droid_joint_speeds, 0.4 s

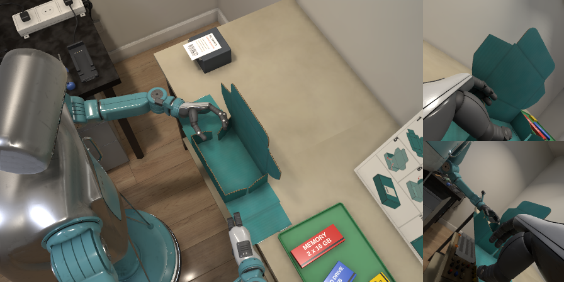R joints 5 50 -6 100 115 -65 -80, 404 -250 65, 14 49 -86, 23 83 51, 48, tips 15 15 124, 21 78 125, 4 78 125. L joints 11 16 -15 89 109 -37 -12, 491 60 79, 3 -100 -9, -99 -2 -11, 57, tips 15 -10 125, 21 -82 125, 4 -82 125. Torso joints 281. Base. Camera 267 -524 1209, 16 44 -89, 90 -44 -6

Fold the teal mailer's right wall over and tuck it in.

[0.00, -0.13, 0.03, -0.24, 0.10, -0.12, -0.27, 0.50, 0.000, 0.000, 0.000, 0.000, 0.000, 0.000, 0.000, 0.000, 0.000, 0.00, 0.00, 0.00, 0.00, 0.00, 0.00, 0.00, 0.35, -0.001, 0.007, 0.001, 0.000, -0.005, 0.000, 0.000, -0.007, 0.000, 0.000, 0.000, 0.000, 0.000]
